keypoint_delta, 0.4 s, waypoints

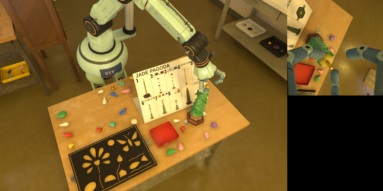R 295 735 619, 43 90 -4, 39 -22 -89, 46, tips 0 -31 133, 26 15 133, -27 15 133. Base. Camera 1029, -1 79 61, 100 2 0

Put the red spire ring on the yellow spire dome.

R502446519500499497495503503t500500500i500500500m500500500 B500500500
